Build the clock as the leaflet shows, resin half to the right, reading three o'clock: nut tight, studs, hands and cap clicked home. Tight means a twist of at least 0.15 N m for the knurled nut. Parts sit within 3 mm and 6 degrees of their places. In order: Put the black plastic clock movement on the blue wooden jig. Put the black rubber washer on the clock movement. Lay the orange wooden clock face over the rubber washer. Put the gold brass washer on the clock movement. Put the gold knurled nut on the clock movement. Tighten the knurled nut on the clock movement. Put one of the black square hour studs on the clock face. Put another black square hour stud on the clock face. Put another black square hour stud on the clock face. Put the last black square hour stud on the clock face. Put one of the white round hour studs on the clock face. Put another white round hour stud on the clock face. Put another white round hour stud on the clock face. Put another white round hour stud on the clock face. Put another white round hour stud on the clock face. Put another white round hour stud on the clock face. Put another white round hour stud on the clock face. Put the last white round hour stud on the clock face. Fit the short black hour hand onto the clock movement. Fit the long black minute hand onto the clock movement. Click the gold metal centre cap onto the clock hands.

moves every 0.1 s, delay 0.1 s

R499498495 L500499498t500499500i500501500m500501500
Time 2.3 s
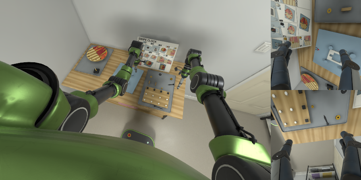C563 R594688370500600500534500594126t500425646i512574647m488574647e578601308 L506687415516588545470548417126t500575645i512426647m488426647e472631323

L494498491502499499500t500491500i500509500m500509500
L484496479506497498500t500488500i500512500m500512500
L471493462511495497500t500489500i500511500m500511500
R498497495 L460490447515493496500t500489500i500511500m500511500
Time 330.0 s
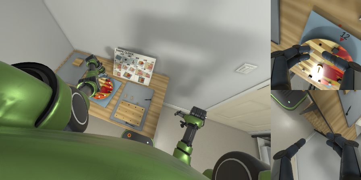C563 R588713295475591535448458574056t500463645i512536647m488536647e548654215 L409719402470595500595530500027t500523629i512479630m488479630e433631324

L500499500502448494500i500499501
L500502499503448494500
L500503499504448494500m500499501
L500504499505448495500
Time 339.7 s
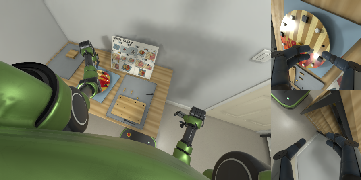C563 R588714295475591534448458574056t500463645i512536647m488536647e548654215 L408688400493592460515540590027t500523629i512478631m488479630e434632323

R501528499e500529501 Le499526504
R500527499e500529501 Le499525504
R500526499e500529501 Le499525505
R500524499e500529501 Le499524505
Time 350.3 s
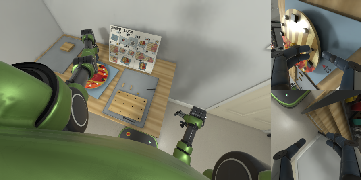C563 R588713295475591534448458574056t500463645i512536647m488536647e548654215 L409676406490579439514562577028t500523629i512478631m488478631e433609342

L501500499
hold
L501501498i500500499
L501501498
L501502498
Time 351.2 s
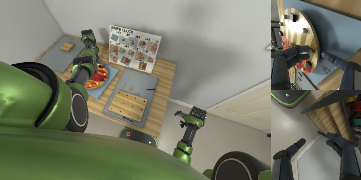C563 R588713295475591534448458574056t500463645i512536647m488536647e548654215 L409677405490579439514562577028t500523629i512478630m488478631e433609342

hold
hold
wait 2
Li500500501
hold
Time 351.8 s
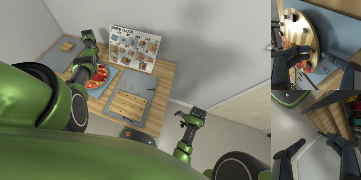C563 R588713295475591534448458574056t500463645i512536647m488536647e548654215 L409677405490579439514562577027t500523629i512479630m488479630e433609342

hold
hold
L501500498m500499501
L501502498
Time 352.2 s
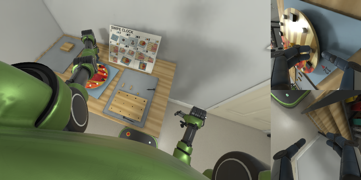C563 R588713295475591534448458574056t500463645i512536647m488536647e548654215 L409677405490579439514562577027t500523629i512479631m488479631e433609342

L501504498
L501504497
L500504497
L500505497i500500499
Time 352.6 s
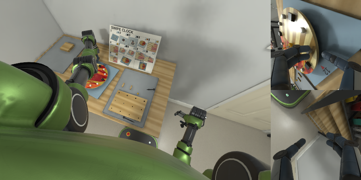C563 R588713295475591535448458574056t500463645i512536647m488536647e548654215 L409678405489579439514562577027t500523629i512478631m488478631e433609343

hold
hold
hold
hold
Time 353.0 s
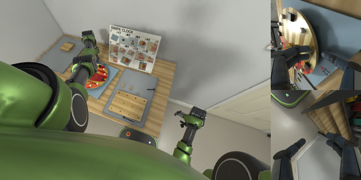C563 R588713295475591535448458574056t500463645i512536647m488536647e548654215 L409679406489579439514562577028t500523629i512478630m488478630e432608343

Li500501501
Lm500501501
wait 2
L501500497
L501497497i500502501
L501496497m500501501
L501495498m500501501
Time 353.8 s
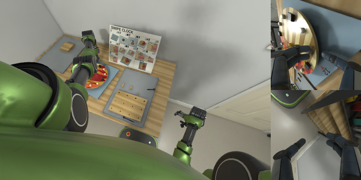C563 R588713295475591534448458574056t500463645i512536647m488536647e548654215 L409678405489579439514562577027t500523629i512479631m488479631e433608343

L501495498
hold
Li500499500m500499500
hold
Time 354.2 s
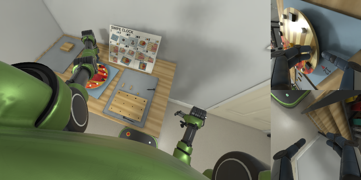C563 R588713295475591534448458574056t500463645i512536647m488536647e548654215 L410678405490579439514562577026t500523629i512480631m488480631e433610342

hold
Li500498499m500498499
hold
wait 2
L501499499m500499500
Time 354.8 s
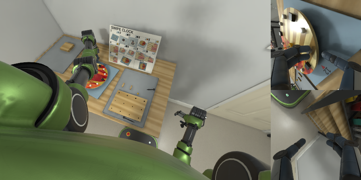C563 R588713295475591534448458574056t500463645i512536647m488536647e548654215 L409678405490579439514562577027t500523629i512479630m488479630e433610342

L501501499i500499500
hold
hold
hold
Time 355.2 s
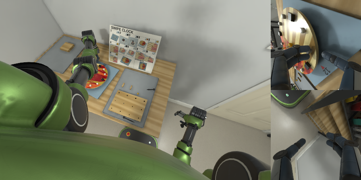C563 R588713295475591534448458574056t500463645i512536647m488536647e548654215 L410678405490579439514562577028t500523629i512478630m488478630e433609342

L500498498
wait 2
Li500492499
Li500485502
L501498498i500482504
Li500482504
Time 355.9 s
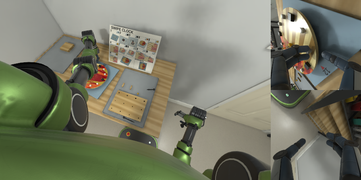C563 R588713295475591534448458574056t500463645i512536647m488536647e548654215 L409678405490579439514562577030t500523629i512475630m488477631e433609342

Li500493504
Li500504505
Li500508505
Li500508505
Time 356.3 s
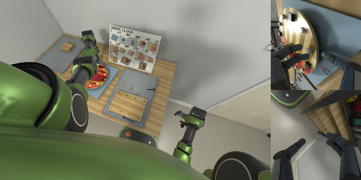C563 R588713295475591535448458574056t500463645i512536647m488536647e548654215 L409678405490579439514562577037t500523629i512460636m488477631e433609342

Li500506504
Li500503504
Li500500504
Li500497503
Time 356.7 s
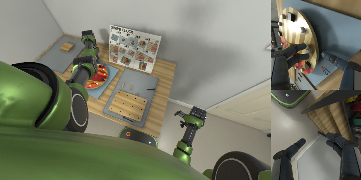C563 R588713295475591534448458574056t500463645i512536647m488536647e548654215 L409678405490579439514562577033t500523629i512468642m488477631e433609342

Li500496503
Li500496503
Li500497502
L501497498
L501495498
L501493498
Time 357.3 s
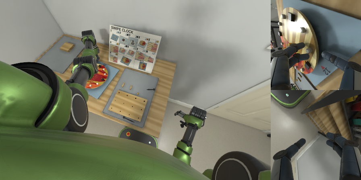C563 R588713295475591534448458574056t500463645i512536647m488536647e548654215 L409678405490579439514562577036t500523629i512463647m488477631e433609342

L500492499
L500493499
hold
hold
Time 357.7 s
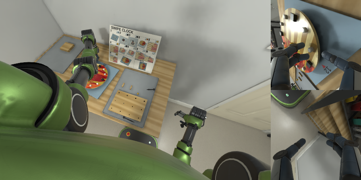C563 R588713295475591534448458574056t500463645i512536647m488536647e548654215 L409677405490579439514562577036t500523629i512463647m488477631e433610342

L501498498
hold
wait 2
L501495498i500502489
L501490498i500506484
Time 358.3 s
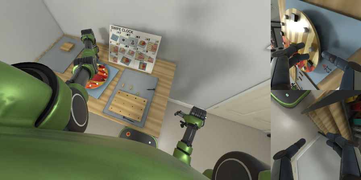C563 R588713295475591534448458574056t500463645i512536647m488536647e548654215 L409676405490579439514562577036t500523629i512463647m488477631e433610342

L500483499i500506486
L501478499500500501500i500508492
L502470498499503501500i500509498
L504465497496507502500t500497499i500500499m500503499
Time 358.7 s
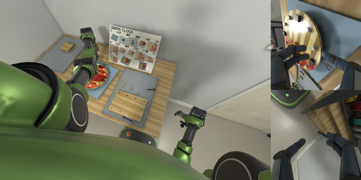C563 R588713295475591534448458574056t500463645i512536647m488536647e548654215 L409672405489579439514562577032t500523629i512470631m488477631e433611341

L509466495490517504500t500500501i500503500m500501500
L514471494484527507500t500501500i500503500
L519478493477535511500
L521482492473539515500t500501500
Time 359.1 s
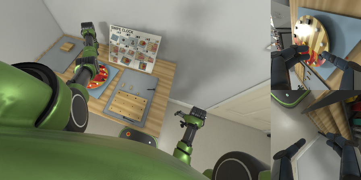C563 R588713295475591534448458574056t500463645i512536647m488536647e549654215 L411663405478573436522568570028t500522630i512475631m488479630e436610343

L521483491471540519500
L521484490472540523500
L522485489475540526500
L523487488478541528500
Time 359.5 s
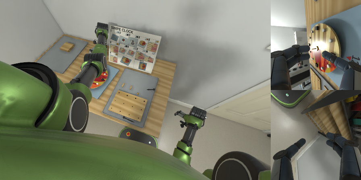C563 R588713295475591534448458574056t500463645i512536647m488536647e548654215 L416657402440547436530588536028t500523630i512478631m488479630e448608345

L525490486483543528500
L527491484487545525500
L527492482493546515500
L526491480496546505500
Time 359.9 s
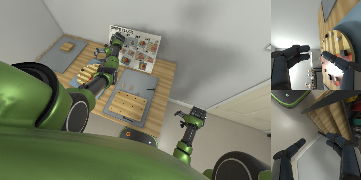C563 R588713295475591534448458574056t500463645i512536647m488536647e548654215 L422653400407514465513599507028t500523630i512478631m488479630e460625332

L525490480498547494500
L524489480498548487500
L524488480496550483500
L524488481494550482500
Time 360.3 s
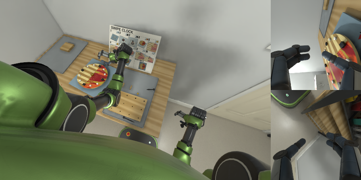C563 R588713295475591535448458574056t500463645i512536647m488536647e548654215 L430651396402515513515599497028t500523630i512478631m488479630e462644307

L524488481492551484500
L524488482491552486500
L524489483492553490500
L524489483494553494500
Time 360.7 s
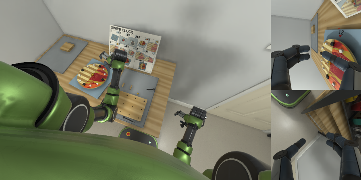C563 R588713295475591535448458574056t500463645i512536647m488536647e548654215 L438648392427535558526594478028t500523630i512478631m488479630e457652288

L523490484497551498500
L521491485500547500500
L518492487503540501500
L515494490504532501500
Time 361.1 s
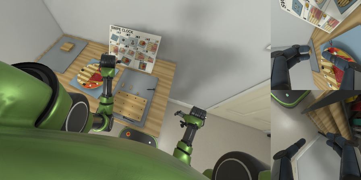C563 R588713296475591535448458574056t500463645i512536647m488536647e548654215 L446646388469541586514591461028t500523630i512478631m488479630e453654276

L511496493504523501500
L507497495503516500500
L504498497502510500500
L502498498501505500500
